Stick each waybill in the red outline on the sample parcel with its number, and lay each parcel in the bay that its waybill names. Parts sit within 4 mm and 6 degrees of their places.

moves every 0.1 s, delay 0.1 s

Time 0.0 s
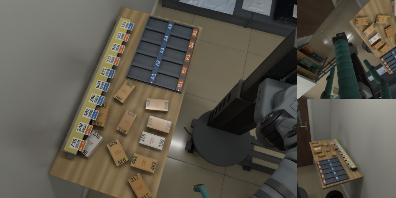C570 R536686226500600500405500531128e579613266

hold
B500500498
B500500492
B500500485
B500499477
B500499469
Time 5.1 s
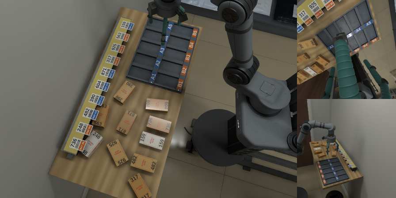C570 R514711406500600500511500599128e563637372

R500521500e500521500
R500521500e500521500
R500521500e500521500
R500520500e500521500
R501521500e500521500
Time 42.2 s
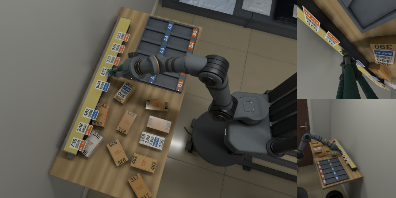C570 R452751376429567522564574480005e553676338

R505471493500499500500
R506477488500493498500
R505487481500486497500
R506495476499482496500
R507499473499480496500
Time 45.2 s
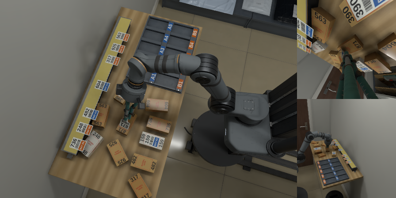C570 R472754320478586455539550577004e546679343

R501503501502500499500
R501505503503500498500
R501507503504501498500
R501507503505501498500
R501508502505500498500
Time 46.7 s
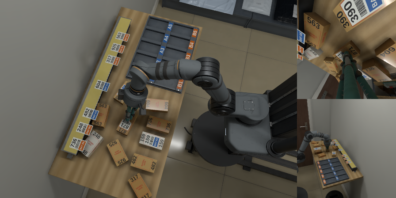C570 R473761321477591466540541582005e546678339

hold
hold
hold
hold
R499502500499500499500
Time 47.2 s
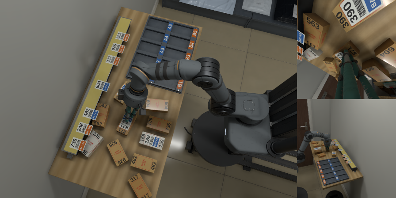C570 R473761322477592467540540583017e546678338

R499502500497500495500
R498502500495500491500
R499502500497500493500
R499503500
R500502499499499499500
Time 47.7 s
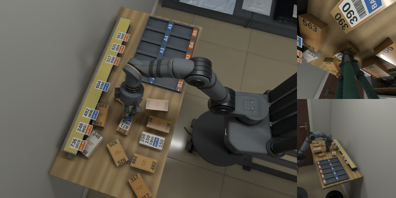C570 R473761322485592463544540581017e541681341

hold
hold
hold
R500502499500500500512
hold
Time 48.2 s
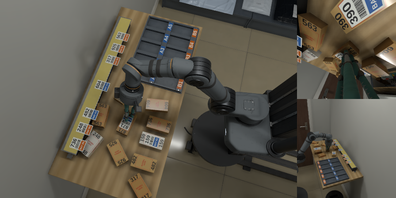C570 R473761322486592462543540581018e540682341

hold
R500503499
hold
hold
R501499501501500502500
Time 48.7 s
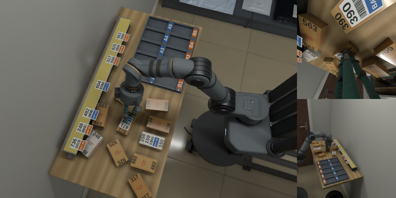C570 R473761322485592462543540581028e541682341

R503496503502500504500
R504493507499500505500
R505492510495500504500
R503495509495500502500
hold
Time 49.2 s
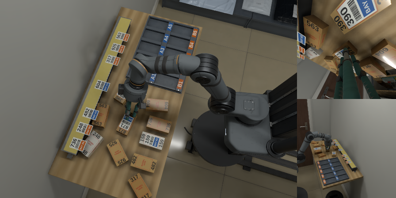C570 R475758326479589459541546579030e546678344

hold
R500500499
hold
hold
hold
R495500490498499502500
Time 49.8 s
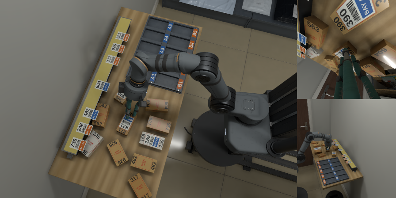C570 R475758325479589459540546579030e546679344

R491500482496498503500
R492505484
R496509493498499500500
R499507498499500500500
R500502500
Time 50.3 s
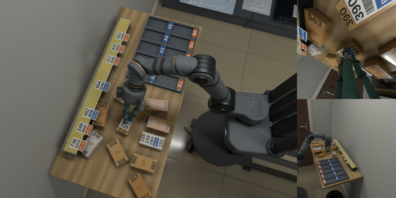C570 R472760320478586455538550578029e544680343

R500497499
R498492496
R491492482
R486497469
R489506474
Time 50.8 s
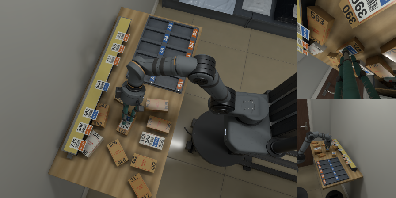C570 R469758315478586455538550578030e542681339

R495511490
R499507501
R500503502
hold
hold
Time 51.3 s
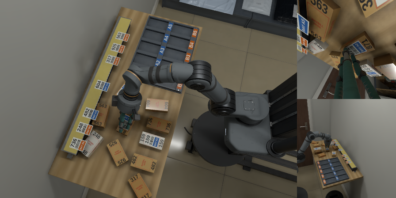C570 R467760310478586455538550578029e540681338

R497490502500500500497
R495479502500501500500
R493479502499507501500
R493487503497514502500
R492493502496518502500
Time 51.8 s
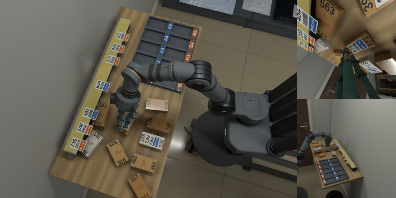C570 R465754311476586455541551576026e541681338

R492496503497519502500
R492497503497519503500
R492497503497519503500
R491498503497519503500
R490499503498519504500
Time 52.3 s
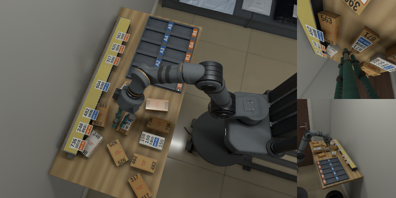C570 R461751313456581462563558552026e550676333

R491499504498519504500
R491498504498519504500
R489498505499519504500
R489499505499519504500
R489500504499519504500
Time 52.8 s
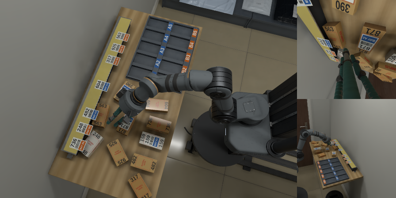C570 R455751315439577478572564526026e555674325

R490500505500519504500
R490500505500519504500
R490500504500519504500
R490501504501519504500
R491502504501520504500
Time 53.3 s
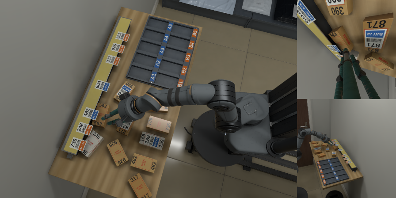C570 R450751317430572500572570499026e556676311

R492502505501520504500
R491502507502519504500
R487505509502514503500
R484508509502508502500
R488507507
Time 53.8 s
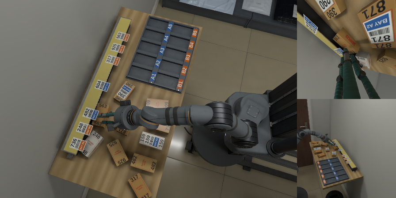C570 R444753320429567521564574480026e552687300

hold
hold
hold
hold
R496504502
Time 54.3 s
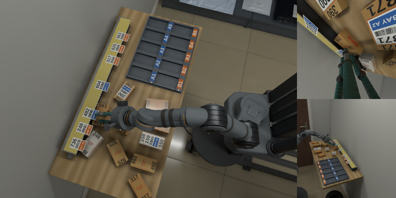C570 R442754321429567523563575480026e551688300

R492507503
R488506504
R487502504
R490495503
R494492502
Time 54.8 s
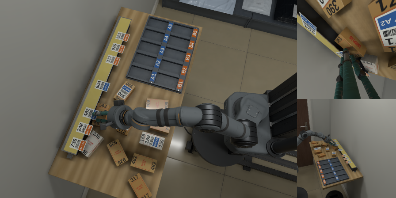C570 R437756322429567523564574480026e546691302

hold
R499499500
hold
R500500500
R500500500500500500474
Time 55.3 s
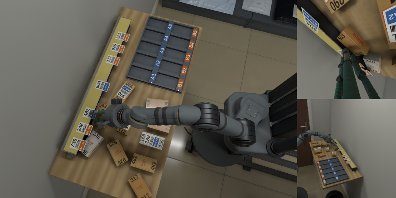C570 R436754323429567523563575480026e545690302

hold
hold
hold
hold
hold
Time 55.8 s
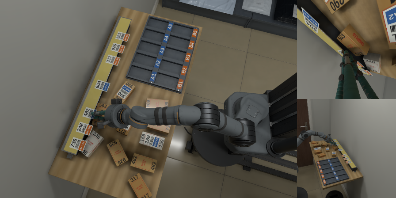C570 R436754323429567523564574480006e545690302

hold
R499500500
hold
hold
R498493500
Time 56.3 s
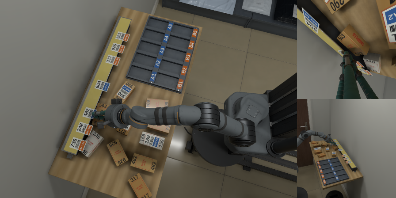C570 R436754323429567523564574480005e545690302

R497485500
R501474497
R510468492499500499500
R524475480499500497500
R534488468498500494500
